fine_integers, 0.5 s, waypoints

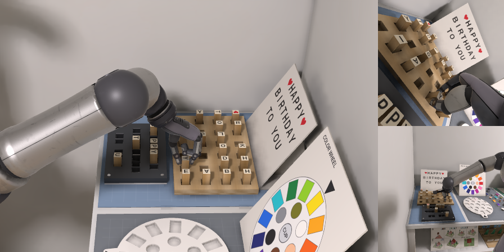R 513 -182 40, -10 -14 -99, 80 -60 0, 5, tips 13 26 105, 13 51 105, 5 37 61, -8 34 54. Base. Camera -194 -986 927, 53 60 -60, 77 -64 4
51268,-18200,4027,27358,13602,-2371,522,1254,2642,10454,1293,5128,10537,547,3720,6080,-814,3387,5405,0,0,0

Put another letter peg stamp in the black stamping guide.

49443,-17004,8927,27359,13598,-2366,0,1359,3435,10278,1409,4480,10364,551,3728,5658,-813,3383,5130,11,-3,5
